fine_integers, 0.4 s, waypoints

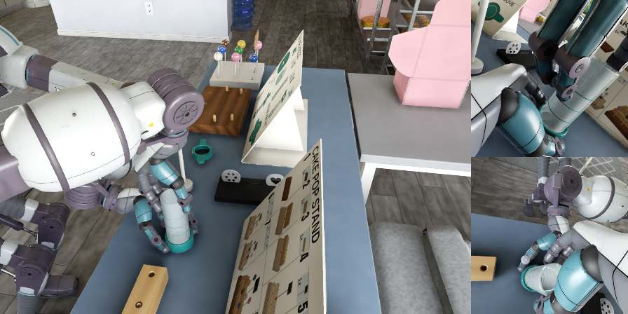R 706 -390 122, 29 -24 -93, -69 62 -37, 66, tips 21 15 153, 34 101 155, 9 101 155. L 707 -389 16, 52 -71 -47, -81 -59 0, 38, tips 22 -17 154, 21 -96 154, 9 -56 79. Base. Camera 805 -954 667, 5 79 -61, 100 -8 -1
70637,-39041,12225,-12034,26732,-5109,6616,2129,1457,15346,3389,10093,15504,888,10132,15467,70660,-38894,1551,21023,-10652,12642,3825,2207,-1740,15374,2147,-9606,15439,865,-5602,7868,0,0,0

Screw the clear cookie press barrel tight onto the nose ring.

70419,-39380,12252,-19966,20290,-3897,6653,2155,1408,15346,3390,10111,15505,915,10170,15471,70678,-38922,1552,21026,-10675,12659,2318,2271,-2943,15272,2237,-8381,15350,867,-5613,7871,3,3,0
